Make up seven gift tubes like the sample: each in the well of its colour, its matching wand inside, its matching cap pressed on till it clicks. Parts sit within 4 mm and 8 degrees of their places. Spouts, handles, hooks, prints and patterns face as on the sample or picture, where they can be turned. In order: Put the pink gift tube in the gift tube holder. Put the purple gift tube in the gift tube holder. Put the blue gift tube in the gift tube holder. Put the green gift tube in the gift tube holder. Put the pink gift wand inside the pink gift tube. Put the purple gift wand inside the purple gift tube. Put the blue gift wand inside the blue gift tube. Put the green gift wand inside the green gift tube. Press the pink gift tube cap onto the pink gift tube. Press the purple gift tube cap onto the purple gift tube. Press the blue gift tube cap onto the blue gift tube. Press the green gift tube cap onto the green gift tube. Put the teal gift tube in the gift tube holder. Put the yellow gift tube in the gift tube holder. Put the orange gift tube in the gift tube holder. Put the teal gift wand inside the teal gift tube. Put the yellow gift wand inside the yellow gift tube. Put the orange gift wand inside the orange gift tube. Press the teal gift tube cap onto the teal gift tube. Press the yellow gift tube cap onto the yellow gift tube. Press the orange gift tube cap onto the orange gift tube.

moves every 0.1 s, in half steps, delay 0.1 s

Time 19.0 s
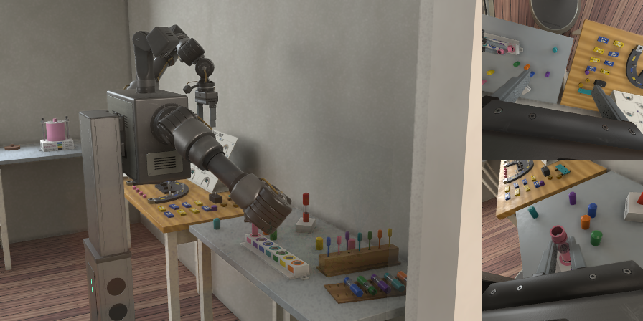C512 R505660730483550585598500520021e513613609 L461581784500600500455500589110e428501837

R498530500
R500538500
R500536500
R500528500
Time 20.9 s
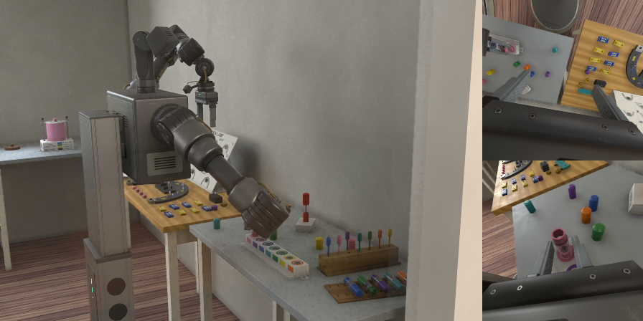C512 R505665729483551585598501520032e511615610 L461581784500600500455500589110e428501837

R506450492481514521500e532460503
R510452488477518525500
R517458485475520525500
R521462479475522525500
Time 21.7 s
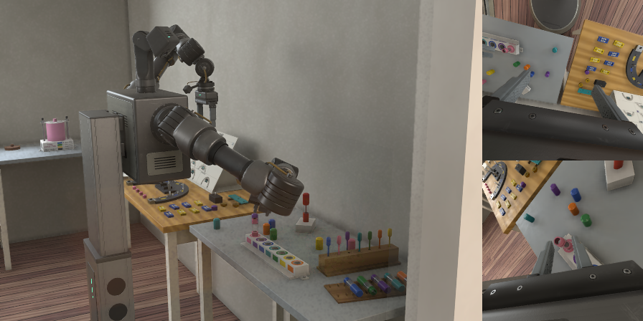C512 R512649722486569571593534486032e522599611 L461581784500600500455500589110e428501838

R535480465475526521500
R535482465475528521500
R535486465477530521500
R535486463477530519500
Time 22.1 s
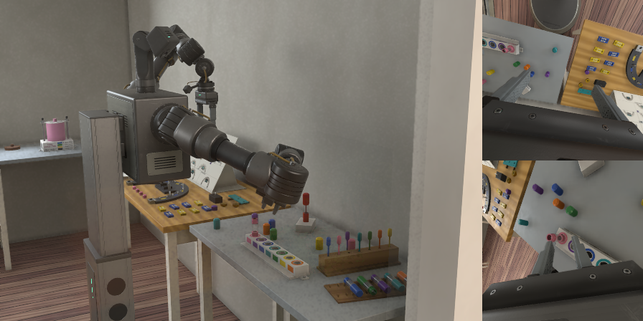C512 R518646716487577562584541466032e525594611 L461581784500600500455500589110e428501838

R535490461477530517500
R537490461477530517500
R537492461477532515500
R537492461477532515500
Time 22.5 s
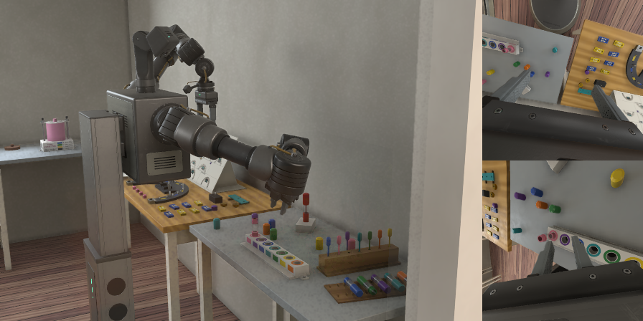C512 R526644708489584553570544444032e527588611 L461581784500600500455500589110e428501838

R537494461477532513500
R537496461477532513500e514464509
R537498461478534511500e516452509
R538498459478534511500e514450507
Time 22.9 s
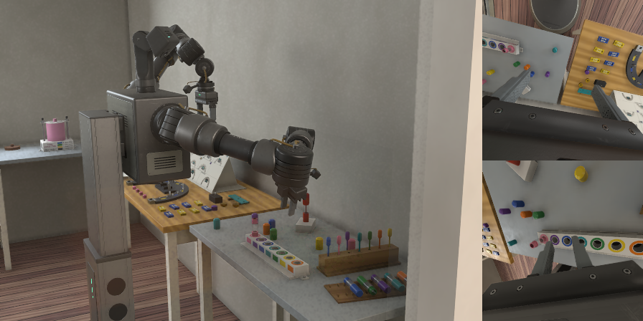C512 R534643700492591540548539421032e530580613 L461581784500600500455500589110e428501838

R538498459478536509500e514454511
R538498459478536509500e512452508
R537500461480536507500e512452510
R538500459480536505500e512456512
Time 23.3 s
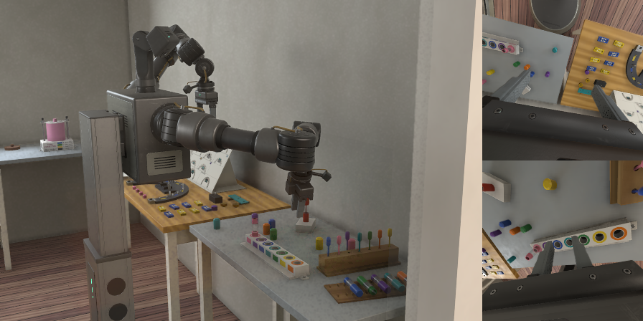C512 R541643693494595529528530409032e532574614 L461581784500600500455500589110e428501838

R537502461480536505500e511458514
R538504459480536503500e511456516 Le498500500
R540504459480536503500e509454518
R538502459480536501500e509454520
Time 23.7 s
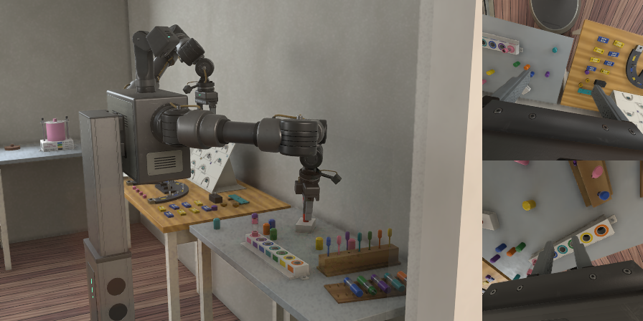C512 R549643684497599516500516401032e534563617 L461581784500600500455500589110e428501837

R537502461480536499500e509460522
R537504461480538499500e509460522
R537506461480538497500e511464530
R538504459480538497500e511466530
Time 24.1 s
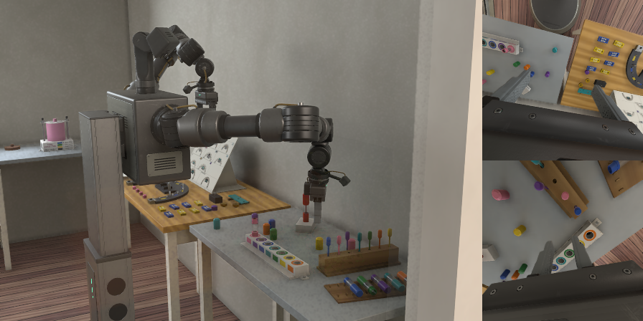C512 R556644677499600505478505402032e535557620 L461581784500600500455500589110e427501837

R538508459480536495500e509478524
R538508459482536493500e509490526
R537508461482536493500e509500522
R537508461482538491500e509506520
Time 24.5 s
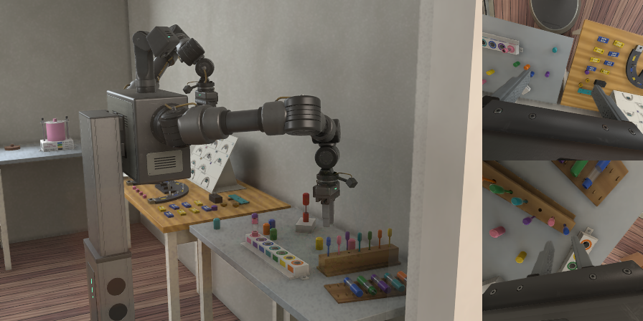C512 R563646669502600492455494411032e537552625 L461581784500600500455500589110e428501837

R537510461482538491500e511502528
R537512461482536489500e511490534
R537512461482536487500e511492534
R535512461482536487500
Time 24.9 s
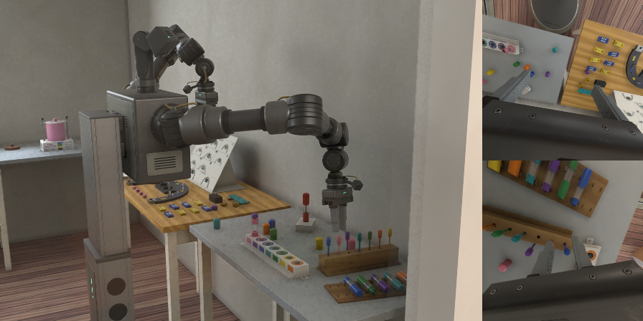C512 R572648661505597478431488429032e539551632 L461581784500600500455500589110e428501837

R533512461484536487500
R535514461485534485500
R529512469487528485500
hold
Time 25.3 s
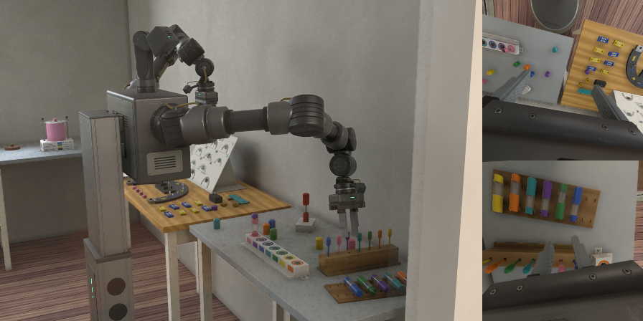C512 R578650654507594468417488446032e541553636 L461581784500600500455500589110e428501837

hold
hold
hold
R500500500
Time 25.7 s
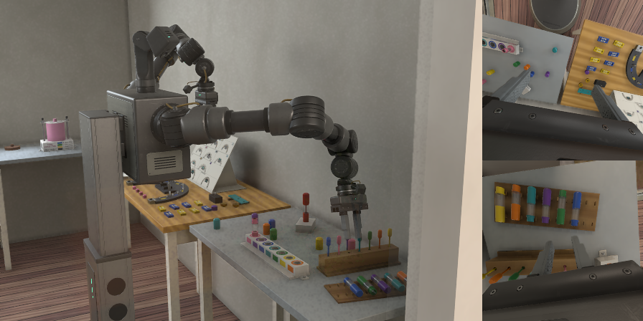C512 R579651653508593465414489450032e541555637 L461581784500600500455500589110e428501837

R508504492496508496500
R521512479492520490500
R531518467487530485500
R535520463485534481500
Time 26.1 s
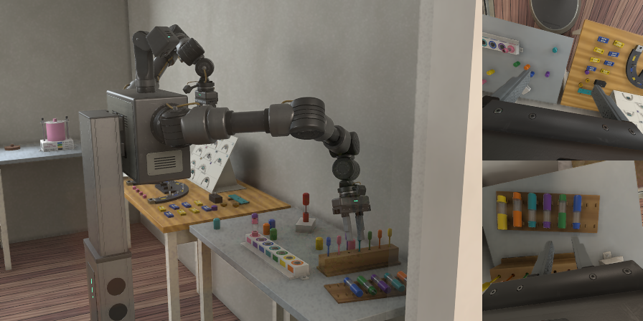C512 R582653650509591460409492460032e542557640 L461581784500600500455500589110e428501837

R539526461487530481500
R544536456489524484500
R548554452492516490500
R550574452
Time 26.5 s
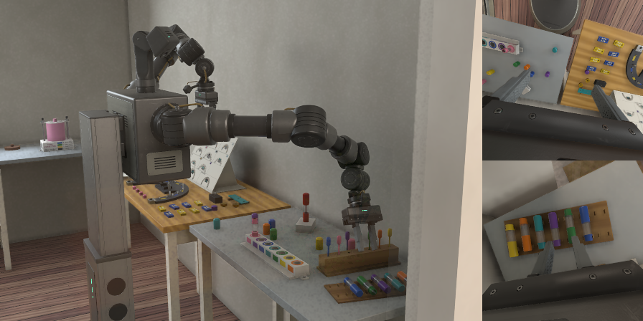C512 R589658643510587452403498476032e543562645 L461581784500600500455500589110e428501837

R539578461
R523566479e495562520
R508542492e496542510
Re496522500
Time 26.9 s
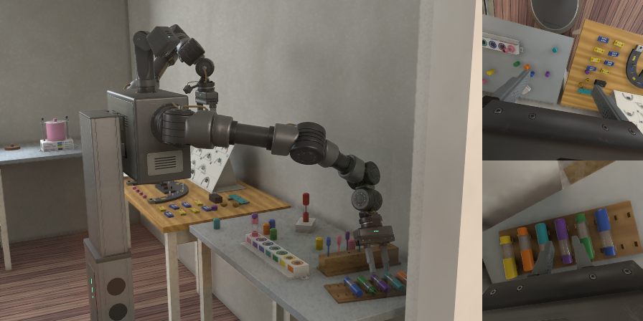C512 R596673636510587451402499478032e543578651 L461581784500600500455500589110e428501837

R500504500
R498500500
hold
hold
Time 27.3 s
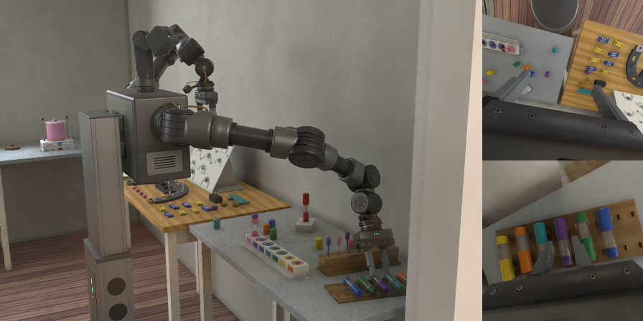C512 R596673636511587451403499478032e543579651 L461581784500600500455500589110e428501837

R500516500
R500532500
R498540500
R500532500
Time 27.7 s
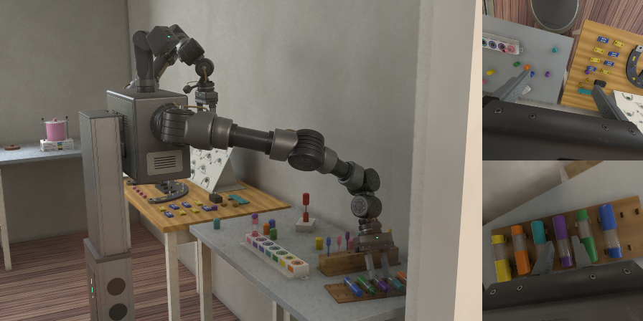C512 R596677636511587451402499478032e543581652 L461581784500600500455500589110e428501837

R500518500e494522500
Re498512498
R500500498500500498500
R500500500
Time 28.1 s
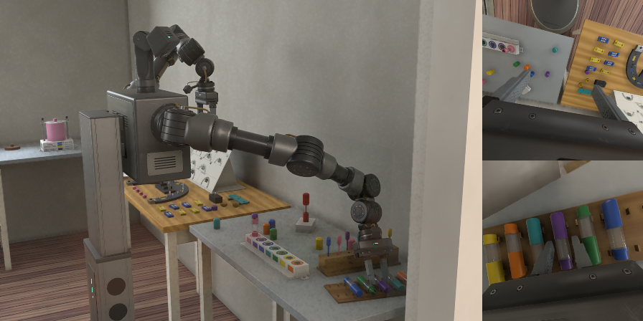C512 R596680636511587451403500478032e542586653 L461581784500600500455500589110e428501837

hold
hold
R500498500500500500487
hold
hold
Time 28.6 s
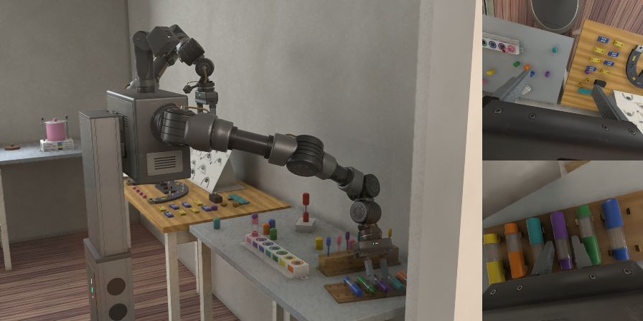C512 R596680636511587451403500478030e542585653 L461581784500600500455500589110e428501837

hold
R500500500
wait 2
R500484500
R498462502502500500500
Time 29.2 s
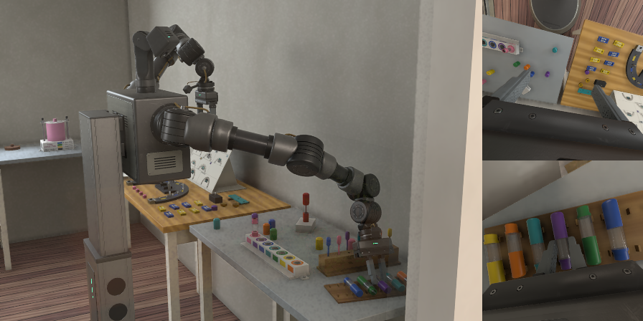C512 R596680636511587451403500478021e542585653 L461581784500600500455500589110e428501837

R496432508514500503500
R487412516530500507500
R477402525540500509500
R465402537542502510500
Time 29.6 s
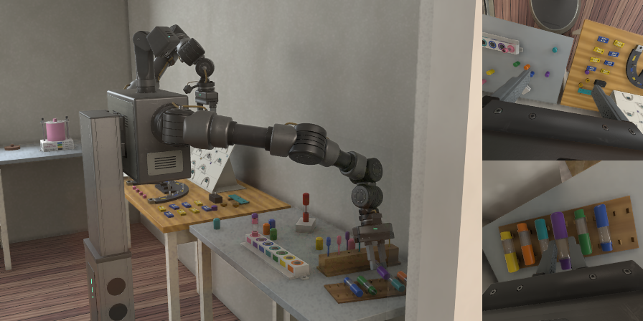C512 R594665639508594466403500477021e542571638 L461581784500600500455500589110e428501837

R452408548542502510500e473424413
R446414558542500510500e469426419
R435424568544500510500e465436425
R427432573544500510500
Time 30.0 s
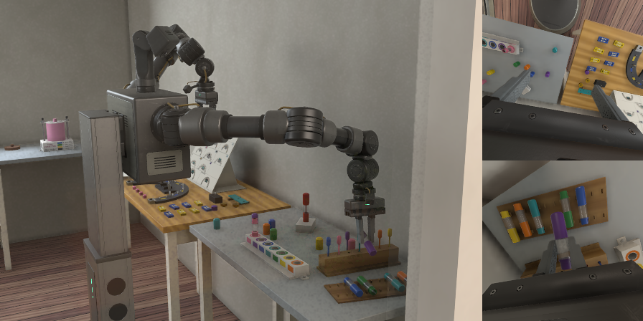C512 R584648650503600493402501478021e536557622 L461581784500600500455500589110e428501837

R423440575544502512500
R421446577544500512500
R419456579544500512500
R417462583544500510500
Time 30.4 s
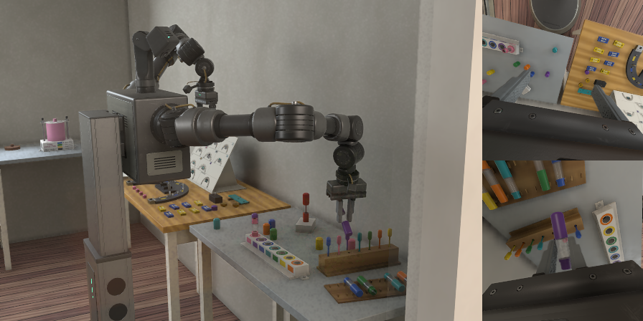C512 R569637664497598521402501479021e528556609 L461581784500600500455500589110e428501837

R415468585544500510500
R411472587544500510500
R411480585544500512500
R413486585544500512500
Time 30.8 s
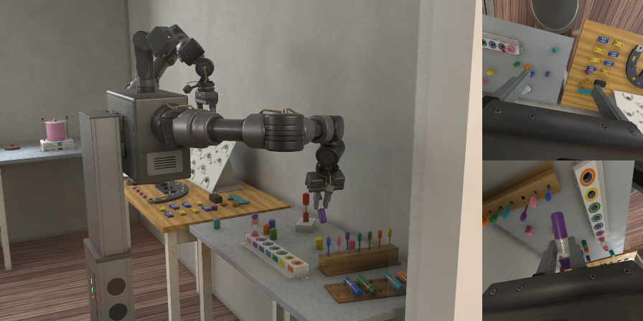C512 R552632680491588547402501479021e521560599 L461581784500600500455500589110e428501837

R413494583544500512500
R413500583544500510500
R413506583544500510500
R413512583544500510500e490532492
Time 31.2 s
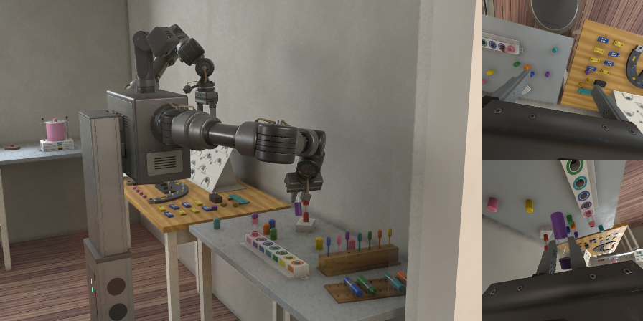C512 R538631694487573567402501479021e518565594 L461581784500600500455500589110e428501837

R415524579542500512500e502536504
R419536575538500509500
R423558571526500507500
R430574563
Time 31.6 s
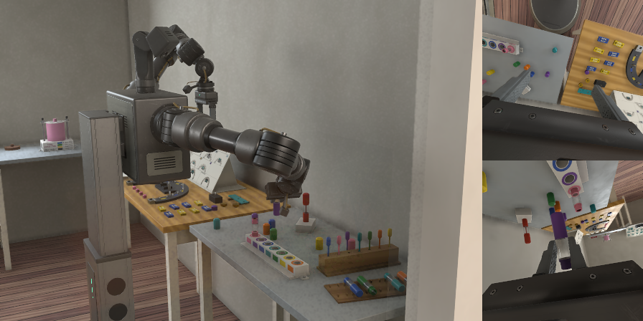C512 R521636709482553583402500479021e518572595 L461581784500600500455500589110e428501837

R444592550
R457600536
R475588519
R488562508e507534524
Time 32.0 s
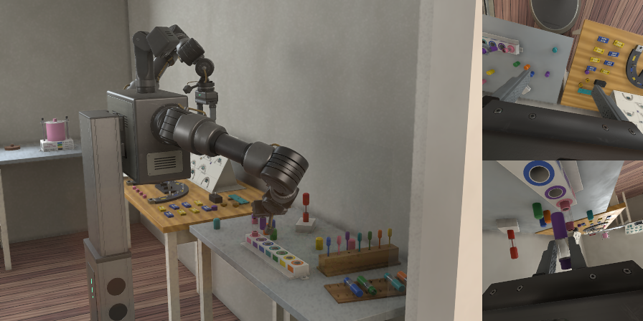C512 R511656719482550585402500479021e524587606 L461581784500600500455500589110e428501837

R496530500
R498512500
hold
hold
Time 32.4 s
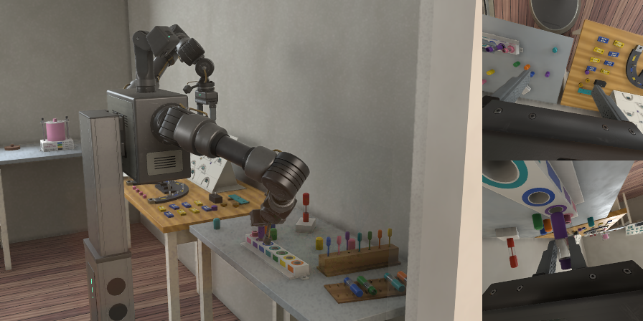C512 R510660719482550585402500479021e524589608 L461581784500600500455500589110e428501837

hold
R500506500
R500516500498500498500
R498532500
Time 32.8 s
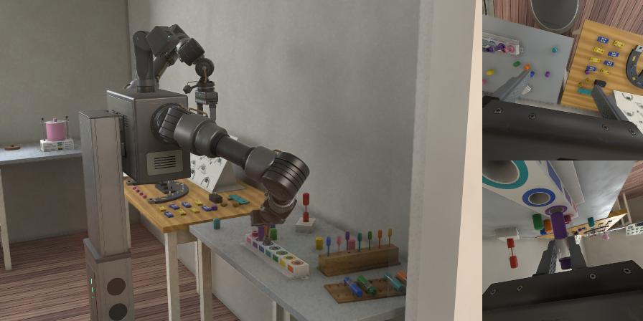C512 R510661719482551584402500479021e524590608 L461581784500600500455500589110e428501837

R498542500
R500540498
R500528500
R500514500
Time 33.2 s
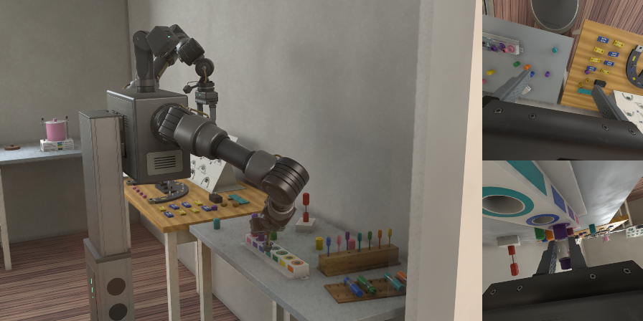C512 R510668719482551584402500479021e524594610 L461581784500600500455500589110e428501837

R500506500
hold
hold
R500500500500500500511
hold
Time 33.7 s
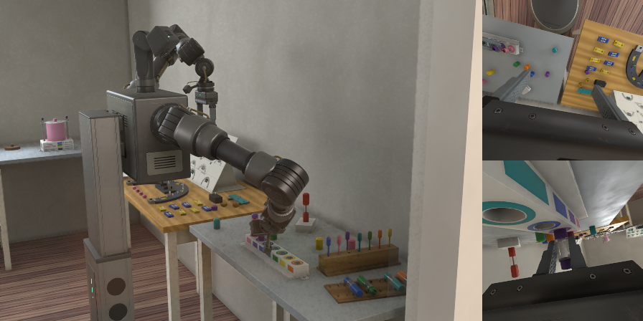C512 R510669719482551584402500479021e524594610 L461581784500600500455500589110e428501837

hold
hold
hold
hold
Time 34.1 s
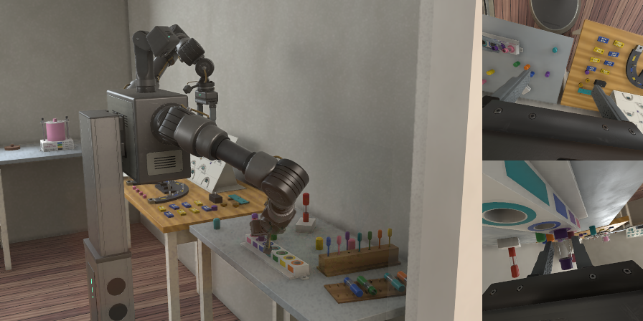C512 R510669719482551584402500479032e524594610 L461581784500600500455500589110e428501837

R502496492
R505488480
R509480464494500500500
R518476455486500497500
